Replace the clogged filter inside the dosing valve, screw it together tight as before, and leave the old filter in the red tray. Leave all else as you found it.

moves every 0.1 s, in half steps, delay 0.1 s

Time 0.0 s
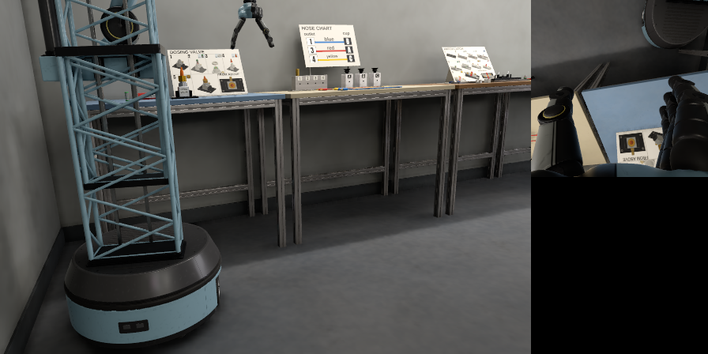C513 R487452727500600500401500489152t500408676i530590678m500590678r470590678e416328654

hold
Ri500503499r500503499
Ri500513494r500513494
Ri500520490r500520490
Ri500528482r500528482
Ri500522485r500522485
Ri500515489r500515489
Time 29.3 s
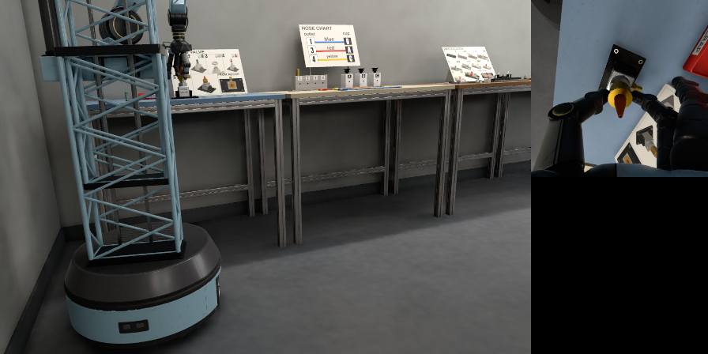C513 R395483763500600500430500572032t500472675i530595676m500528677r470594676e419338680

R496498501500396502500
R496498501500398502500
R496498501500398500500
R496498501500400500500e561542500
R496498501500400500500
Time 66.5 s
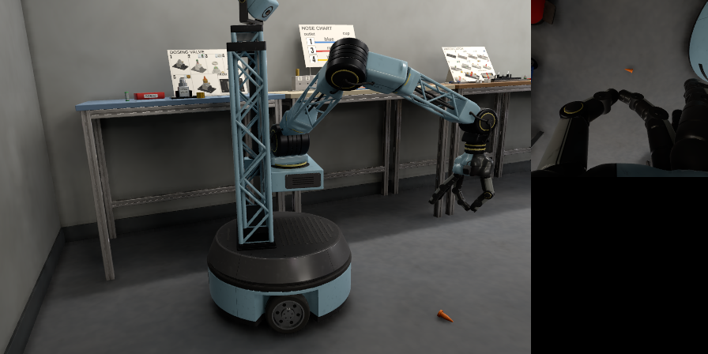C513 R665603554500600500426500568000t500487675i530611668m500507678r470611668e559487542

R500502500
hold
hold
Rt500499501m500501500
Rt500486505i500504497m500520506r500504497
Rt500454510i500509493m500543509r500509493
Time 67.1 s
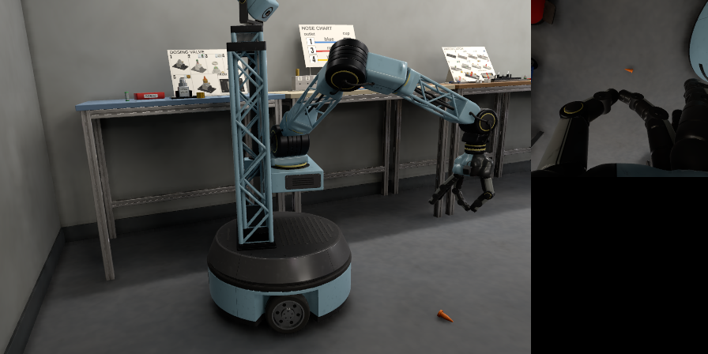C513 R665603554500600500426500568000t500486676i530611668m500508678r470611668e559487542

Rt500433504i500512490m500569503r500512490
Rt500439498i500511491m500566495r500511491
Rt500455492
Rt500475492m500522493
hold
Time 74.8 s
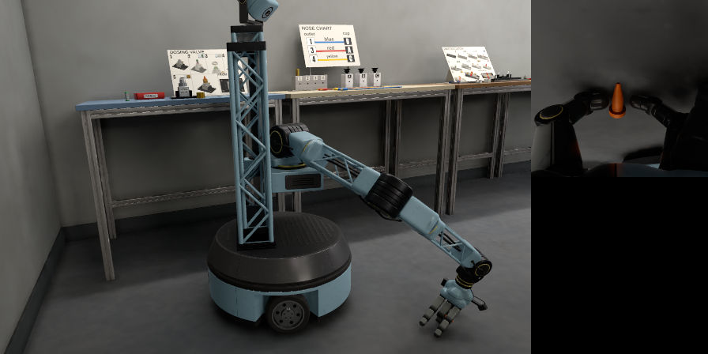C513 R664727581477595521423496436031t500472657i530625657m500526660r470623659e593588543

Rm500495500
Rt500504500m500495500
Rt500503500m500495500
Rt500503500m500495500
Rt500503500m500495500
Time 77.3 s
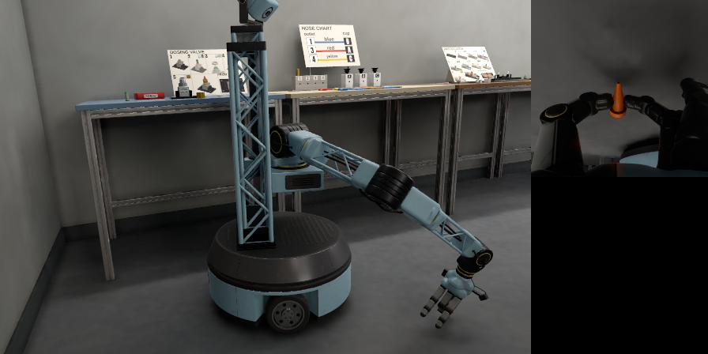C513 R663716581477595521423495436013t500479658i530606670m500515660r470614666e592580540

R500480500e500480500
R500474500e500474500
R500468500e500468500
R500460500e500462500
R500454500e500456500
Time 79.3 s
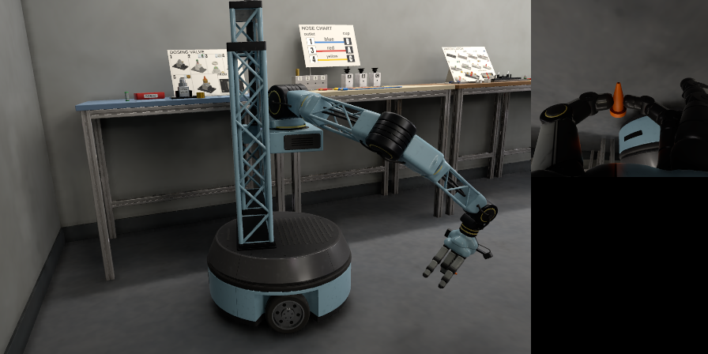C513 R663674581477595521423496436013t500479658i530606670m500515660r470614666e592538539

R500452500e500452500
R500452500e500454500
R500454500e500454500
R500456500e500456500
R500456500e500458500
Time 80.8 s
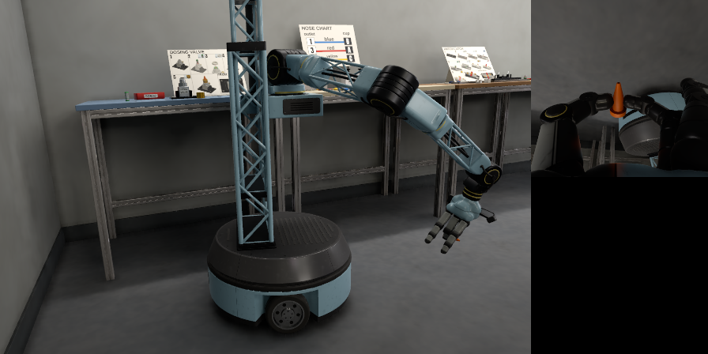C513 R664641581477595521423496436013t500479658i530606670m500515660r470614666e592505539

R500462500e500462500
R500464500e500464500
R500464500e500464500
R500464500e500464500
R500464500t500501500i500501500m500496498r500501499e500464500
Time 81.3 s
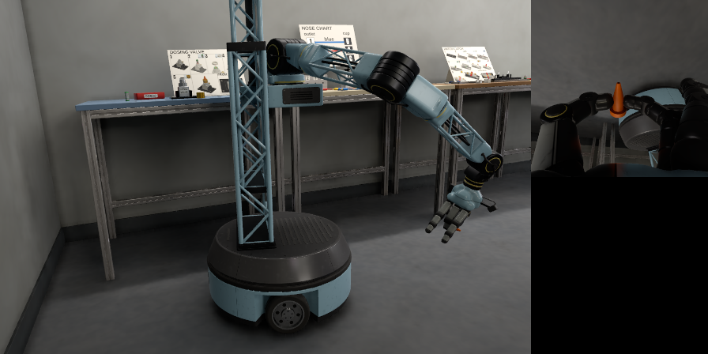C513 R664632581477595521423496436013t500479658i530606670m500515660r470614666e592497539

R500464500e500464500
R500464500e500464500
R500464500e500464500
R500464500e500466500
R500466500e500466500
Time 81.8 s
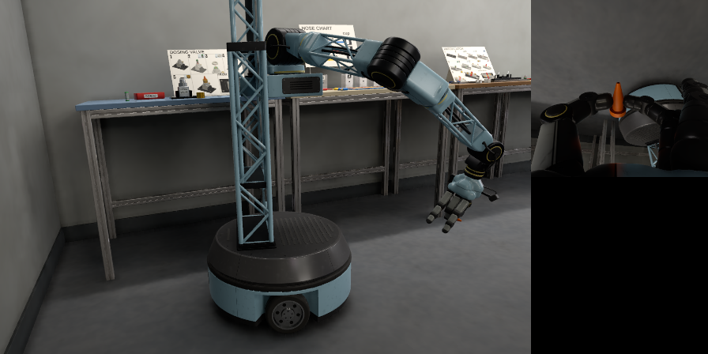C513 R664623581477595521423496436013t500478658i530607670m500515660r470611668e592488539

R500468500e500470502
R500474500e501474504
R500482500e498480502
R498492502
hold
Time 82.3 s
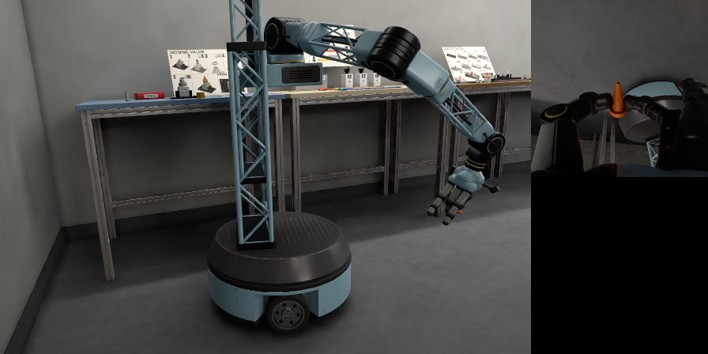C513 R663617581477595521423496436013t500478658i530607670m500515660r470611668e592480540

hold
hold
hold
R500496500
R500484500e500484500
R500466500e500466500
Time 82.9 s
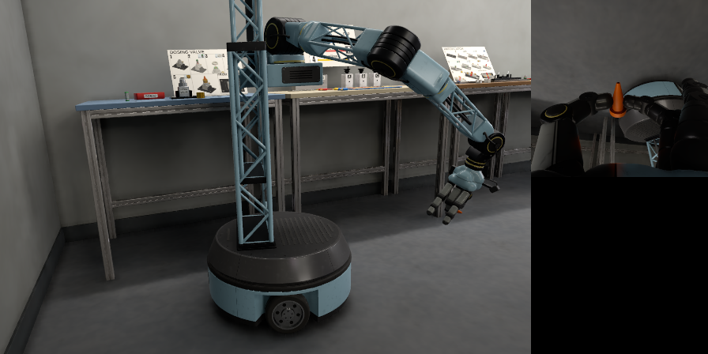C513 R663616581477595521423495436013t500478658i530607670m500515660r470611668e592479540

R500452500e500454500
R500452500e500452500
R500456500e500456500
R500468500e500468502
hold
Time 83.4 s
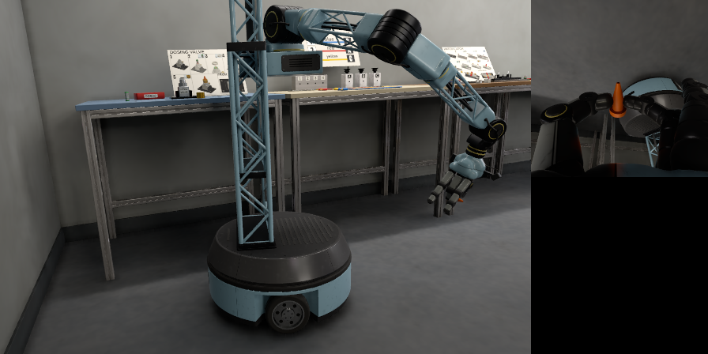C513 R664604581477595521423496436013t500478658i530607670m500515660r470611668e592468540

hold
hold
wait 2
R500498500
hold
R500496500500498500500
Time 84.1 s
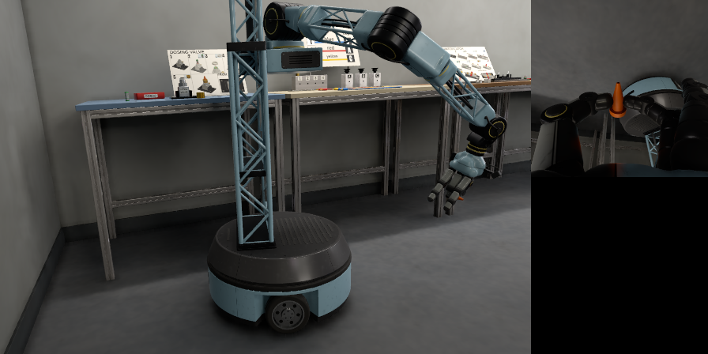C513 R663604581477595521423495436013t500478658i530607670m500515660r470611668e592468540

hold
R500494498500496500500
R497494496500494500500e506484501
R497492496500492498500e513478502
R497490496498490498500
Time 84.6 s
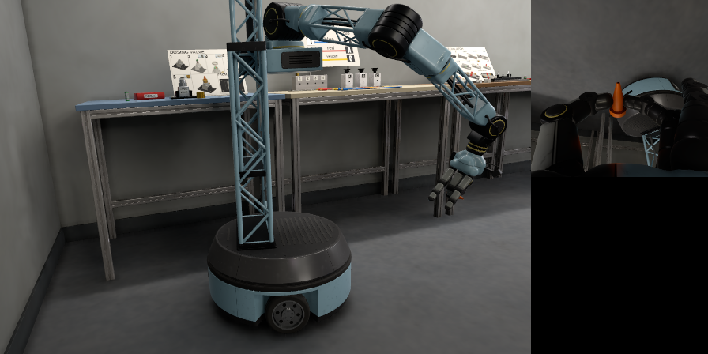C513 R663603580476595520426496433013t500478658i530607670m500515660r470611668e593466540

R497488494498488500500
R497486492500488500500e513476504
R497486492500486500500e509472503
R497484492500486498500e511470502
R497484492498484498500e515466506
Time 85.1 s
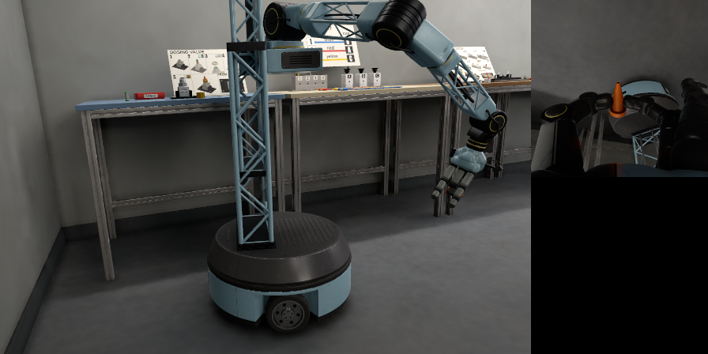C513 R662600579475595517434496425013t500478658i530607670m500515660r470611668e595460540

R496482490498482498500t500502499e517462507
R496478490500482498500e511460504
R494478489500482498500e515458508
R496476489500480498500t500503498i500498501m500495498r500502498e514454508
R496474489498478500500i500497501m500496498r500502499e514454510
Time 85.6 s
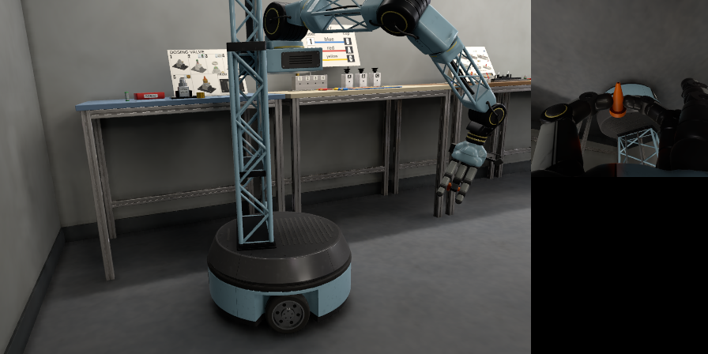C513 R661595576475596512446496416013t500478658i530607670m500515660r470611668e598450542

R495472485498478498500i500497502e516452509
R493472485500478498500i500496502m500495498r500502499
R495470485500476498500t500504498i500494503m500494497r500499501e515446514
R495468483500476498500m500493497r500497502e520436521
R497466484500476498500t500505498i500494503m500493496r500497502e520436523
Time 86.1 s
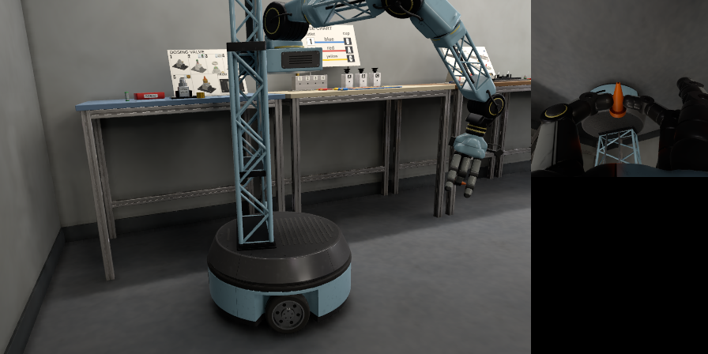C513 R660587571475597505467496406013t500479658i530600674m500515660r470610669e603434545

R495464481500476498500r500498501e514438520
R495464481500474498500i500496502m500492497r500498501e512440520
R495462483499472496500t500505498r500497502e510438521
R495458481499472496500r500496502e508434523
R496456478500474498500e509434527
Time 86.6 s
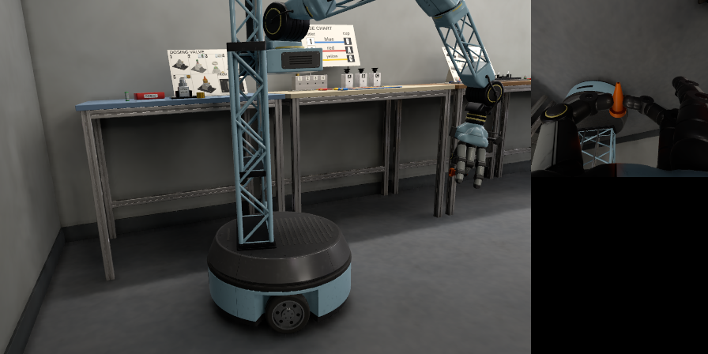C513 R659578567477597500488497401012t500479658i530595676m500514660r470607671e605422549

R497456480500472498500e509436529
R498452478500472498500r500496502e505434530
R498450478501472496500r500495502e503432532
R498448476501472496500e499432533
R496444476502470498500m500492496r500496502e497432533
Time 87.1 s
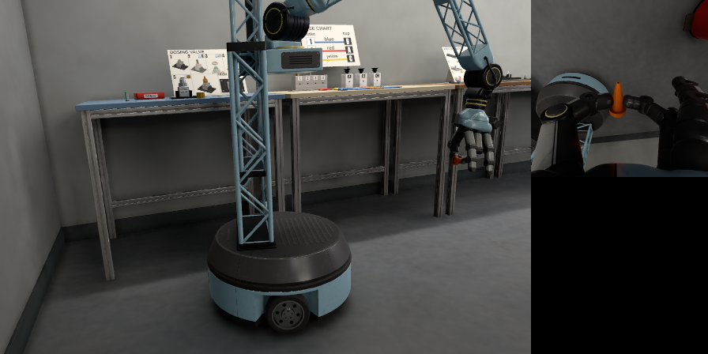C513 R658565560482598494515497401012t500479658i530595676m500514660r470599674e607401558

R498442476502470498500r500495502e496432533
R500440476501470496500e494434534
R500440476501470496500e489436532
R500440478502470498500e487440531
R500442478502472498500e487444529
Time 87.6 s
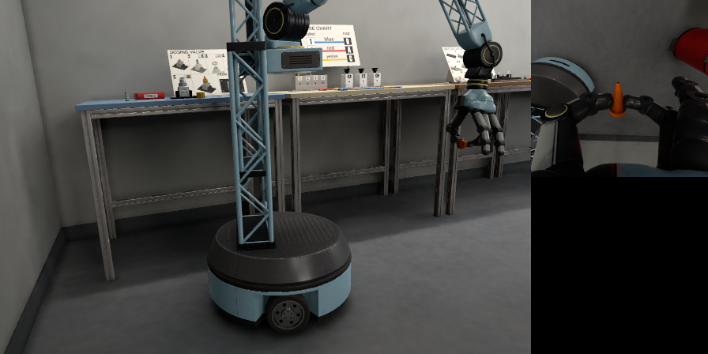C513 R658551555487599492539498408012t500479658i530595676m500514660r470594676e605387565

R501442480502474498500e484448527
R499442482504474497500e482450525
R501442484504474497500e482452525
R503442481502476498500e482456523
R501444484502476500500e479458522
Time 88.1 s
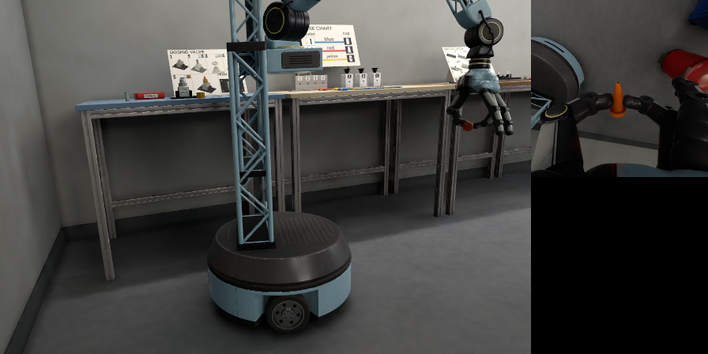C513 R658536550492599491560498420012t500479658i530595676m500514660r470594676e601373572

R501444484504478499500e479462520
R502444486504478499500e479462520
R502444486502478498500e479464520
R502446487502478498500e479466520
R502446487504480499500e481468519
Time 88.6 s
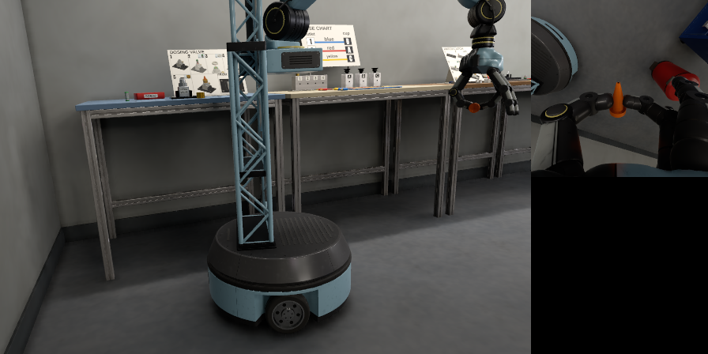C513 R659521546495600492575498434012t500479658i530595676m500514660r470594676e596363578

R502448487504480499500e483470519
R502448487504480499500e483470519
R502448489504480499500e483472519
R502448489502482500500e483474519
R503450491502482500500e483476519
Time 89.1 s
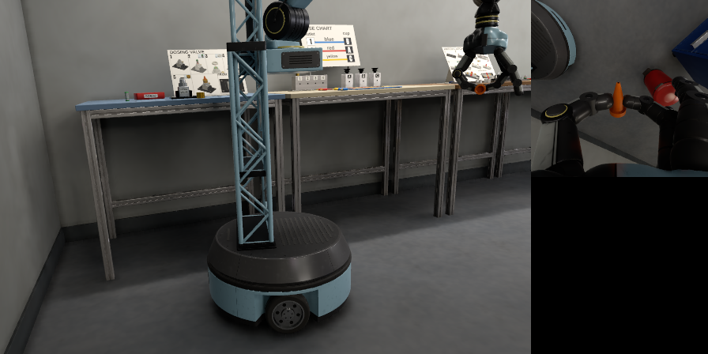C513 R659508543497600494586499449012t500479658i530595676m500514660r470594676e591355583

R503452491504482499500e485478519
R501452492504482499500e487478518
R501454492502484500500e487480518
R501456494502484500500e489482518
R501458494502486500500e489484518
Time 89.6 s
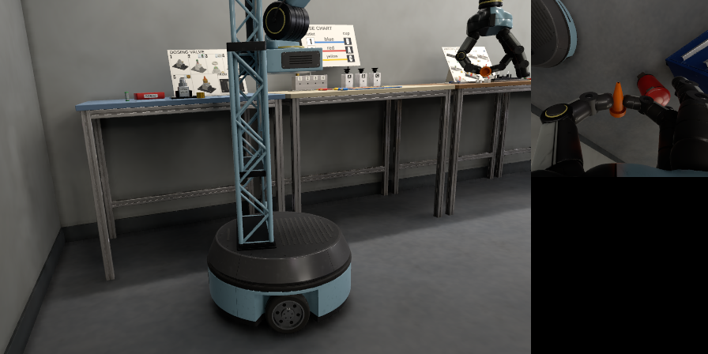C513 R660495541499600496593499464012t500479658i530595676m500514660r470594676e587349588

R501460494502486500500e491484516
R501460496502486500500e492486515
R499462494502488502500e492488515
R499468494502490502500e494490513
R499470496502490500500e494490511
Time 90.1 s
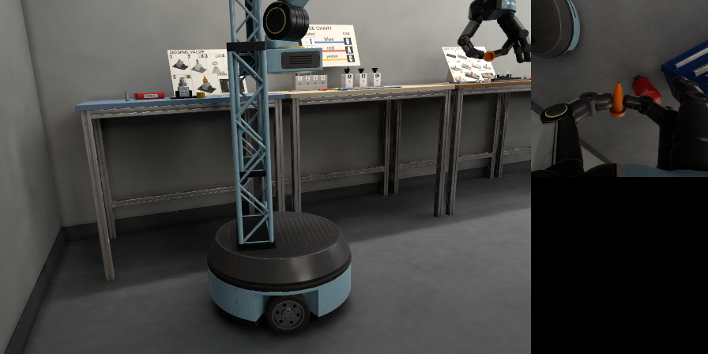C513 R660485539499600498597500475012t500479658i530595676m500514660r470594676e585345592

R500472498502490500500e494490511
R500476498502492500500m500493496e495494509
R502480498502494500500t500504498m500494496e497496509
R500484498502494500500t500503499i500502499m500496498r500503499e499496506
R500486498i500506497r500507497
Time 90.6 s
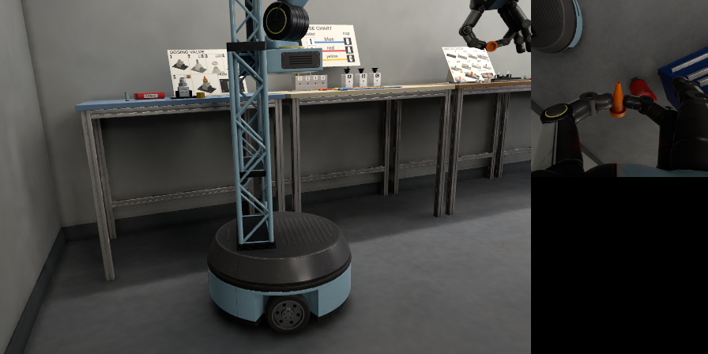C513 R660479539500600500598500483012t500479658i530595676m500514660r470594676e583343595

R500490498500498500500i500509496m500496498r500509496
Ri500509496r500508496
Rt500503499i500506497r500506497
hold
Ri500502498r500503498
hold
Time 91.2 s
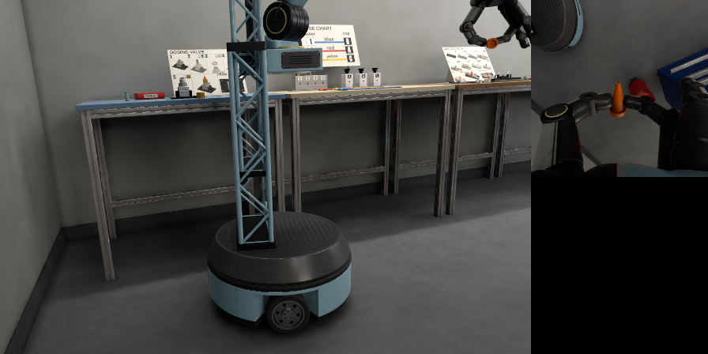C513 R660477538500600500599500484013t500479658i530606671m500515660r470606671e583343595

hold
B496500501
B489500503
B481500506
B474500509
B467500512
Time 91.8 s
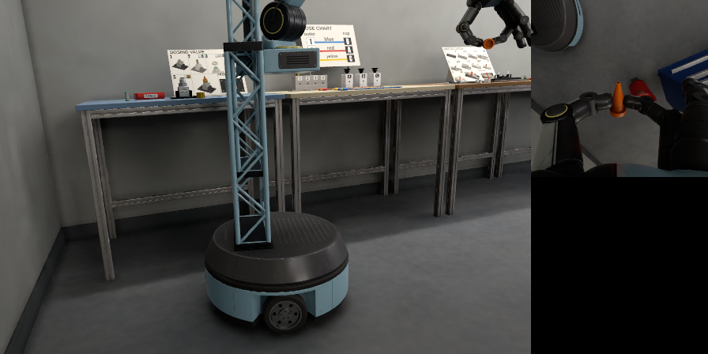C513 R655477539500600500599500485013t500479658i530607670m500515660r470607670e576343596

B460499514
B453499516
B447499517
B442499518
B437499521
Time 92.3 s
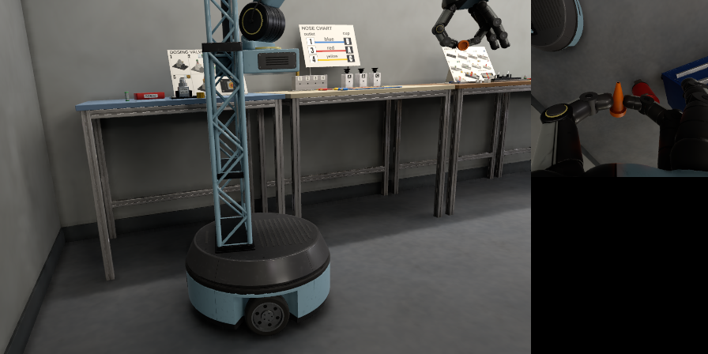C513 R640477545500600500599500490013t500479658i530607670m500515660r470607670e560343597

R500498502500498500500 B433499522
B430498523
B427498524
R500500502 B425498523
B424498523
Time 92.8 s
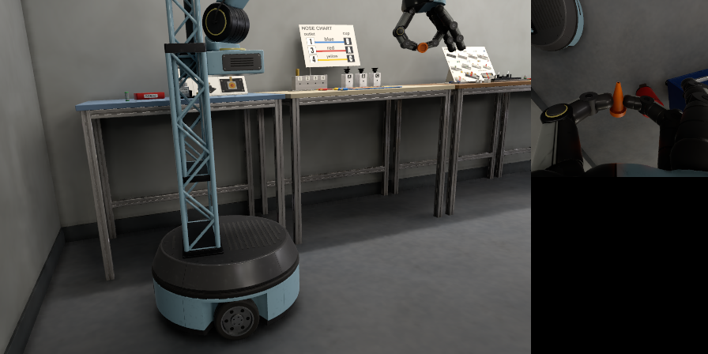C513 R613477553500600500600500499013t500479658i530607670m500515660r470607670e529343598

B424498524
B425498524
B426498523
B428499522
B431499521
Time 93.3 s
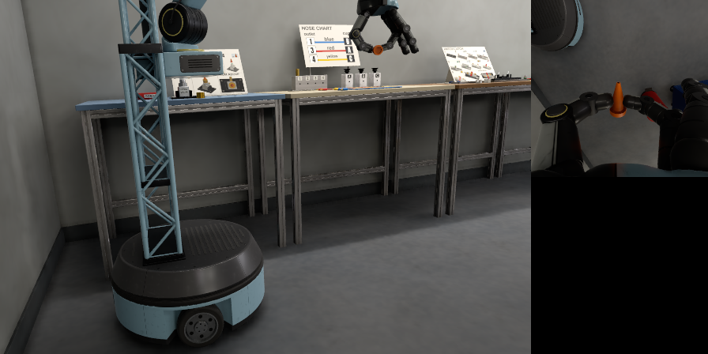C513 R578477558500600500600500508013t500479658i530607670m500515660r470607670e487343594

B436499522
B440499521
B445499518
R499500496 B450499516
R500500498 B457499514
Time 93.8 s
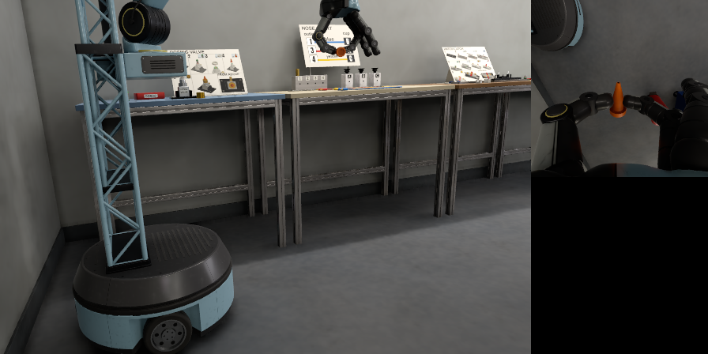C513 R552477560500600500599500516013t500479658i530607670m500515660r470607670e460343590

B463499511
B470500509
B478500506
B486500505
B493500504
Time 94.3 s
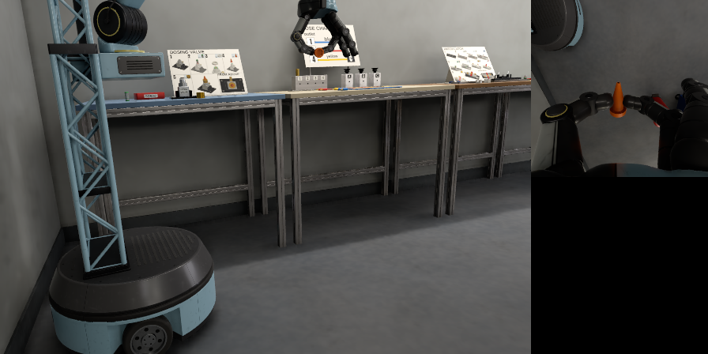C513 R539477559500600500598500519013t500479658i530607670m500515660r470607670e447342587

B498500505
B501500509
B502500517
B503500525
R501500504 B503500533
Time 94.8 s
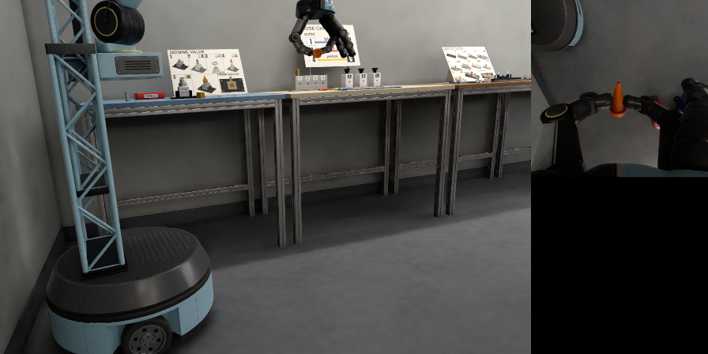C513 R539477564500600500598500521013t500479658i530607670m500515660r470607670e447343589

R501500504 B504500540
B505500546
B505500552
R500500502 B506500559
B506500564
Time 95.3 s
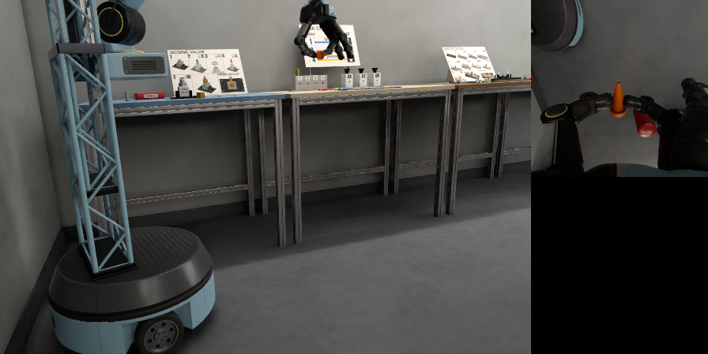C513 R546477596500600500593500538013t500479658i530607670m500515660r470607670e451343607

B507500569
B507500573
B507500577
R498500502 B507500579
B508500581
